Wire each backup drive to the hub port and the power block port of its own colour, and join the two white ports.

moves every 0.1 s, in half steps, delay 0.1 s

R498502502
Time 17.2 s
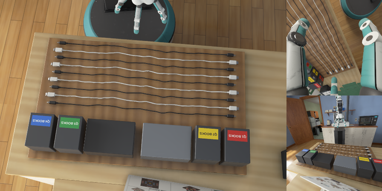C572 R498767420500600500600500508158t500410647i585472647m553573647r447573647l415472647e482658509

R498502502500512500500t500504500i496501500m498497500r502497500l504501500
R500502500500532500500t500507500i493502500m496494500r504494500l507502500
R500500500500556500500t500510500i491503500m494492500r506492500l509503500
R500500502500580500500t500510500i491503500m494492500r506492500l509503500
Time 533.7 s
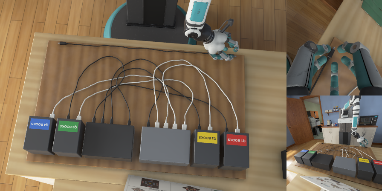C572 R591837413571570493468522408036t500474646i525492646m515521646r485522646l475491647e541692427

R462492506
R475494505
R487498505
hold
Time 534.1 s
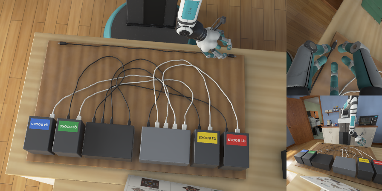C572 R583834414571570493468522408038t500473646i525492646m516522647r484522647l475491647e536690426

hold
hold
hold
R516504499500502498500
R536506494
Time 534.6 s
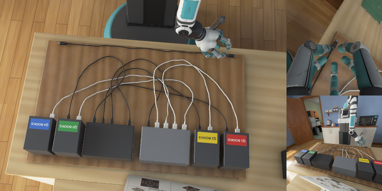C572 R583834414571570493468523408038t500473646i526492646m516522647r484522647l475491647e535690426

R546512494498502500500
R543516493498502500500
R534526497
R522534497
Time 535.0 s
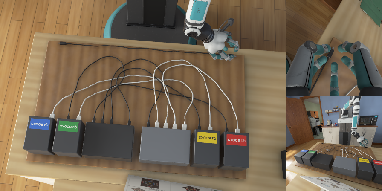C572 R591836412571569491467522408038t500473646i526492646m516522647r484522647l475491647e542692427

R510532500
R504524501
R500512500
hold
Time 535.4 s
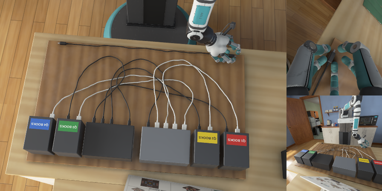C572 R595843412572569491467522408037t500473646i526492646m516522647r486521646l475491646e545698427

Rr497501501l498501500
hold
Rr496502501
Rr495502501l498501501
hold
Rr494502501l497501501
Rr494502502
Rl497501501
Rr494503502
Rr494503502
Rr493503502l497502501
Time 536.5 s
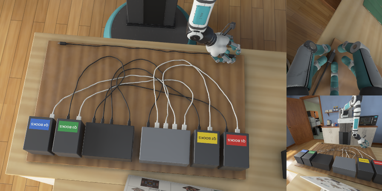C572 R595843412571569491467522408037t500473646i526492646m516522647r486521646l475491646e546699427

Rt500502500i498501500m498498500r498500501l500501501
R498506502t500505500i495502500m496495500r501496501l504502500
R498510502t500508500i492503500m494493500r504493501l508503500
R498510502t500510500i490503500m493491500r505491501l510504500
R498508502t500509501i495501500m497495500r501496501l508504501
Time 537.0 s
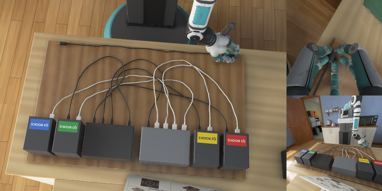C572 R595844412571569491467522408025t500479646i520494647m512517647r490517646l481492646e546699427

Rt500504500i495502500m497495499r497501500l497501500
R500506500i498501499r499496499l501503499
Rt500503497i492503496m495493495r503491496l507505495
Rt500508494i486504491m491488491r507485492l514508492
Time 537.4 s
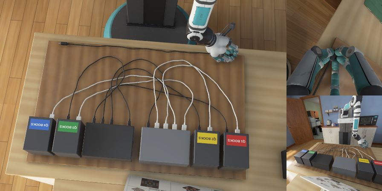C572 R595844412571569491467522408014t500485646i515496646m508511646r493515646l485492646e546700426

Rt500512492i482506488m488485487r510481487l519510487
Ri486505491m491488491r508483489l516510489
Rt500503499i494503497m496495497r503489495l509508495
Rt500507496i488505492m492489492r507483489l515510490
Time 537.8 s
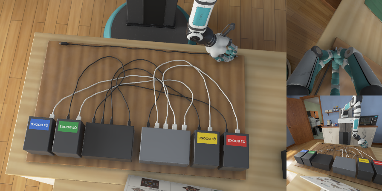C572 R595845412571569491467522408006t500489643i509496643m505506643r496513645l488492645e546700426

R498498502t500508495i487505491m492489491r508482488l516510489
R498486502
R496472501
R491456498500502500500
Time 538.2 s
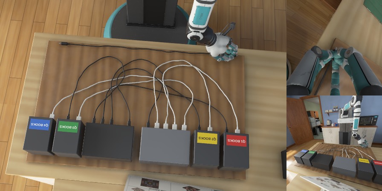C572 R595843412571569491467522408005t500489643i509496643m505506643r496513645l488491645e546699427

R483442497500506500500
R470434494500516498500
R459432490498524498500
R455436489498532498500
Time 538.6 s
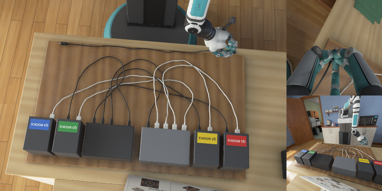C572 R590830410571569485460522411005t500489643i509496643m505506643r496513645l488491645e542688429

R453440490498536500500
R451446490498536500500
R448450487498536498500
R441458484498538498500
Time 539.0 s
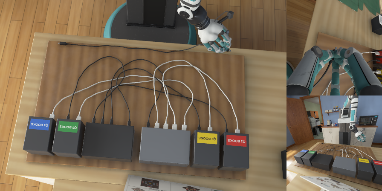C572 R580817407565569466438521424005t500489643i509496643m505506643r496513645l488491645e537674435

R437466481498538500500
R434474479498536500500
R434480477498536500500
R432484478498538500500
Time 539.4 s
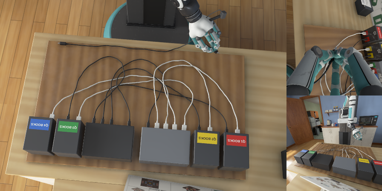C572 R566810402553568449420520443005t500489643i509496643m505506643r496513645l488491645e532667439

R430486478498538500500
R429490476498538500500
R429494476498538500500
R431496476496538501500
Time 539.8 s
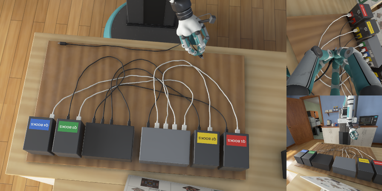C572 R551807397537567436408520467005t500489643i509496643m505506643r496513645l488491645e527664440

R431496476496538501500
R429498476498538502500
R429500474498536502500
R431502474498536502500
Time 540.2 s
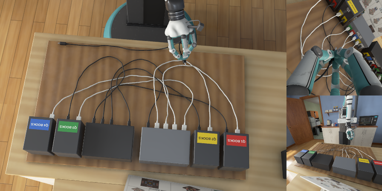C572 R535806391517566427402519494005t500489643i509496643m505506643r496513645l488491645e524663440

R431504474498538500500
R431504474498538500500
R428506470498534502500
R421508464498528502500
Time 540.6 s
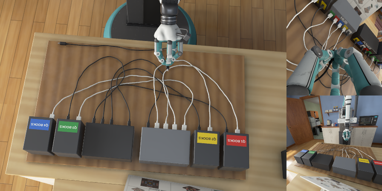C572 R520806385497566425404519520005t500489643i509496643m505506643r496513645l488491645e521664438

R414512459500520502500
R407514457
R408518452
R411526447
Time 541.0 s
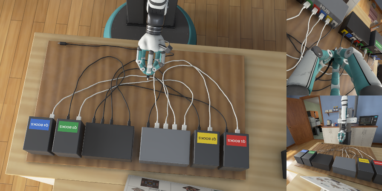C572 R501809376488566426407517531005t500489643i509496643m505506643r496513645l488491645e511667435

R420532441
R431542435
R441550433
R450556431
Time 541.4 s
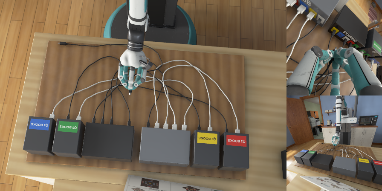C572 R485816362488566426406517531005t500489643i509496643m505506643r496513645l488491645e497675430

R461554433
R473550440
R481544449
R487538458
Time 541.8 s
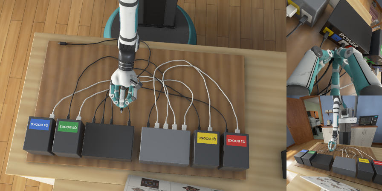C572 R477828348488566426406517531005t500489643i509496643m505506643r496513645l488491645e491688424

R493530467
R497522478
R499514486
hold
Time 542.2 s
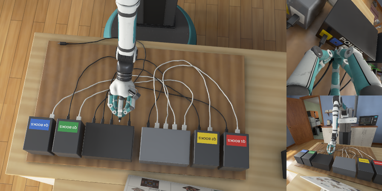C572 R476834341488566426407517531005t500489643i509496643m505506643r496513645l488491645e491696421

hold
hold
R500500502
R502502500
R503510493498502498500
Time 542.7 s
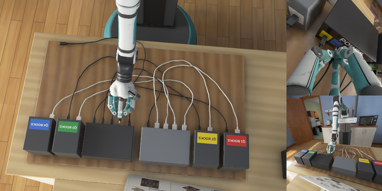C572 R476834341488566426407517531005t500489643i509496643m505506643r496513645l488491645e491697421

R504514489497502497500
R504510489
R500502490
R498500490t500508495i487505491m492489491l516511489
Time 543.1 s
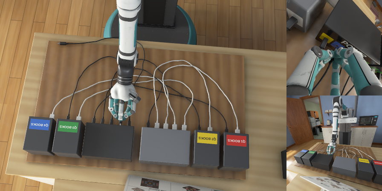C572 R476836338488565425407519532005t500489643i509496643m505506643r496513645l488491645e491700420

R498502492
R501502494
R500502492
R500500490
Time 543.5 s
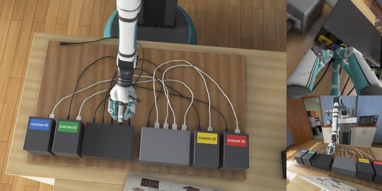C572 R476836337488565425407519532005t500490643i509496643m504506643r496513645l488491645e491701420

R500500490498500500500
R499500488
R499500486
hold
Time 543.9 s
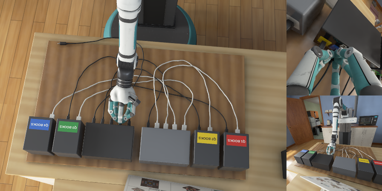C572 R476836336488565425407519532005t500490643i509496643m504506643r495513645l488491645e491701420

hold
R501498494494498499500r509482488l517510489
R500496498489498498500t500505497i491504493m495492494r506486491l513508491
R500496498487498499500t500495500i502500499m502503499r499496496l501504497
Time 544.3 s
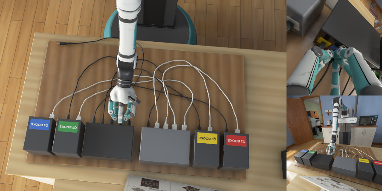C572 R476836336488563424407520531005t500490643i509496643m504506643r496513645l488491645e491701420

R499494496487496499500t500487503i513497503m509512503r492506501l490500501
R499492496487496499500t500486503i515496503m511515504r490508501l488499502
R500492498489496498500i512497503r490508502l487500502
R500496502489498498500t500495501r493505501l490500502
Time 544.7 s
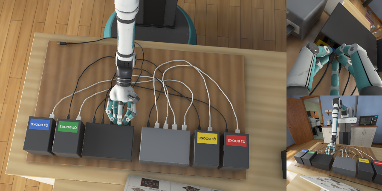C572 R476834335491557418407523527029t500477646i520493645m512517645r488519646l480491646e490703419

R500496502489498498500i505498502r497501501l492501501
R501498512489496498500i505498502r500499500l495500501
R501502522490496500500i506498502
R500510529i503499501
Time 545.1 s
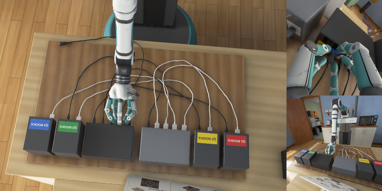C572 R476833336493551414406526523037t500474646i524492646m515521647r484521647l472493647e488704419

R502514526i500501500l500499500
R500518520i499501500
R501520514l501499500
R499518506i499500500l502500500
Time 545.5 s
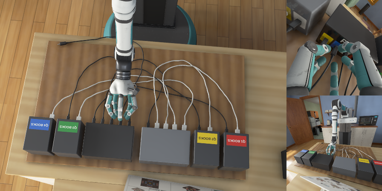C572 R476836341493550413406526522037t500474646i526492647m516521647r484521647l472492647e487706419

R500512502l502500500
R500506502l502500500
Rl502500500
hold
hold
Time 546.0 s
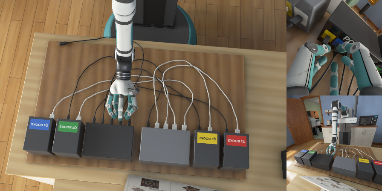C572 R477838341493550413406526522037t500474646i525492647m516521647r484521647l475492647e487709419

Rt500503500i496501500m498497500r502497500l503501500
R500500500t500505500i495502500m497496500r503496500l505502500
R500500498i495502500m497496500r503496500l505502500
R499502494t500501500i497501499m499498499r502498499l503501499
R498502492t500506498i491503496m495493496r506493496l509503496
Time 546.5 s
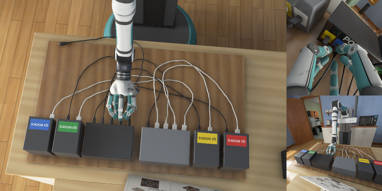C572 R477838341493550413406526522028t500478646i520494647m513518647r487518647l480494647e487709419

R500500490t500501499i498500499m499499499r501499499l502500499
R500500490t500506498i492502497m495494497r505494497l508502497
R498502492t500509495i487504493m492489493r508489493l513504493
Rt500512494i483505490m490486491r510486491l517505490
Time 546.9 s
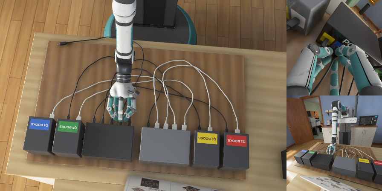C572 R476838338493550413406526522017t500483645i514495644m509513644r491513644l486495644e487709419

R500500500t500495502i505499503m504505503r496505503l495499503
Rt500492504i509498504m506507505r494508505l491497504
Rt500491505i510497505m506508506r494509506l490497505
Rt500497502i506498502m503504502r497505503l491497503
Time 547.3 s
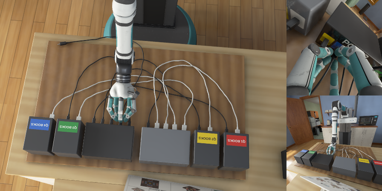C572 R476838338493550413406526522021t500481646i516495646m511515646r489515646l484495646e487709419

Ri501499500m500501500r500501500l494499502
Rt500501499m499499499r501499499
R500502502i499500500
Rt500501500l500500501
Rl501500500
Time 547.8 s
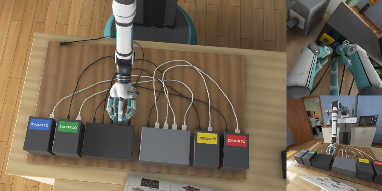C572 R477838338493550413406526522025t500480647i519493647m512516647r488517647l477493648e487710419

Rl502500499
Rl503501499
Rt500504500i496502500m498497500r502497500l507502499
Rt500505500i495502500m497496500r503496500l507502499
Rt500505500i494502500m497496500r503496500l507502499
Rt500506500i494502500m497496500r503495500l506502500
Rt500505500i494502500m497496500r500499500l501500500
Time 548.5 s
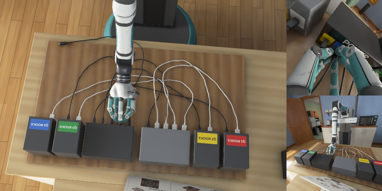C572 R477838338493550413406526522017t500485647i515495647m510513647r490514647l484495647e487710419

Rt500503500i498501499r501498499l503501499
Rt500511494i484505491m491488492r510486491l517505491
Rt500519488i473508481m485479482r517476482l528509481
Rt500521486i471509478m483476479r518474479l531509478
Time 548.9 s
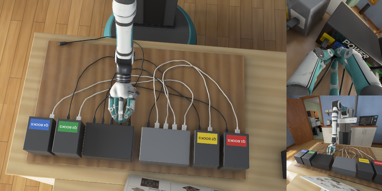C572 R477838338493550413406526522011t500488647i512496647m507511647r491513647l486496648e487710419

Rt500519487i473509480m485478481r517477481l528508480
Rt500518488i474508481m486480483r515481484l525507483
Rt500517489i475508482m486481484r514483485l523507484
R499500494i476508483m487481484r513483486l523506484
R498500492t500516490m487482485l522506485
R500498490i477508484r513484487
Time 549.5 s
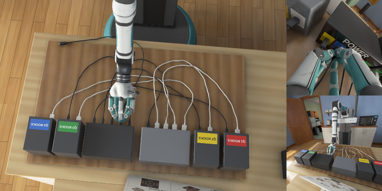C572 R476838338493550414406526522007t500488647i511496647m507510646r493508645l489497646e487709419

R499498488
R499498484m488482486l521506486
R498498482i478507485m488483486
R498498480
R497498478t500515490
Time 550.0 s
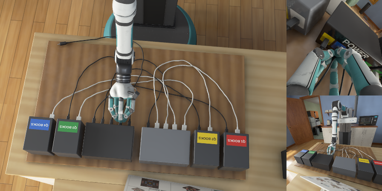C572 R476838338493550414406526523007t500489647i511496647m506510646r492508645l488497646e487709419

R497498478
R498498482
Rt500516490i477508484m487482485l523506485
Rt500517489i476508483m487480484r514482485l524506484
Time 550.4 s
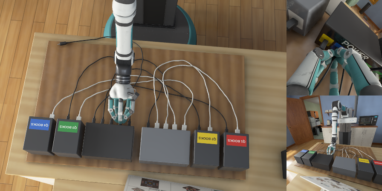C572 R476838337493550414406526523007t500489647i511496647m506510646r492508645l488498646e487710419

Rt500518489i475508482m486480483r515482485l524506483
hold
R498496482
R498494480
Rt500517489i476508483m487481484r514482486l523506484
R497492478496500499500
hold
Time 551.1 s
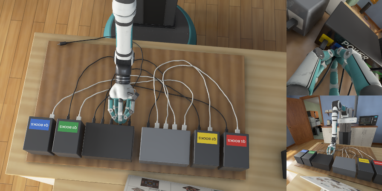C572 R476838337493551414406526523007t500489647i511496647m506510646r492508645l488498646e487709419

R497492476
hold
hold
R498494482t500514491i480507486m489484487r512486488l520505487
R499496486t500502496i494502493m497495494r504496495l507500494
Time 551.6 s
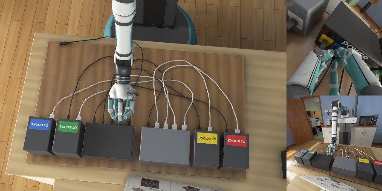C572 R476838337494551414406527523007t500489647i511496647m506510646r492508645l488498646e487709419

R498500490t500489499i509497499m506507499r495509500l492496499
R499502496t500485500i515495500m509511500r492513502l486494501
R500502502t500484501i517495502m510513502r491515503l485493502
R500504510t500492501i510497502m506508502r493512503l487494502
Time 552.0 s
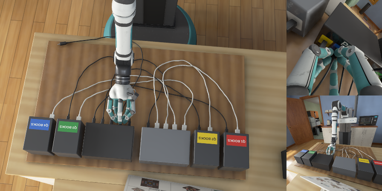C572 R476838336494550414406527523015t500483645i513495644m508512645r491510643l485497644e487709419

R501502516r498504501l491496501
R502500520
R503496524m501503501r501499500
R502490528t500499501r501499500l499500500
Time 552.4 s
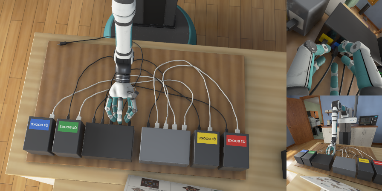C572 R476837338494549413406527522039t500473646i526491647m516521646r483523647l470490647e487709419

R502482528m500501500l501500500
R502476528t500501500m500499500l503501500
R502472530m500499500l504502500
R500466531l504502500
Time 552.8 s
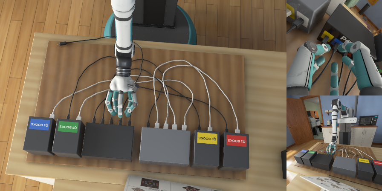C572 R477834344494549413406527522039t500472647i526491647m516522647r484522647l470490647e486704420

R495454536500502500500
R490442541500506500500
R481440543502512500500
R473446547504520499500
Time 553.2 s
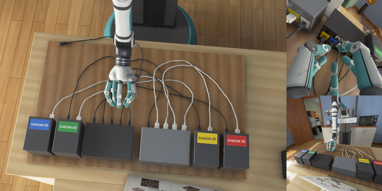C572 R476824352492549413407527524038t500473647i526491647m516522647r484522647l474492647e486693423

R467460556506528499500
R466472569506532499500
R463482575506534499500
R462488580508536498500
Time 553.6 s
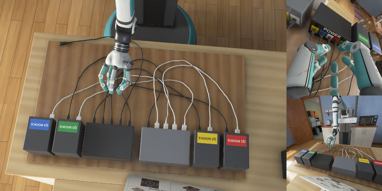C572 R469814364477553418413527542038t500473647i526491647m516522647r484522647l474492647e487681428

R460494582508538498500
R461496584506538499500
R463500584505536497500
R463500584505536497500
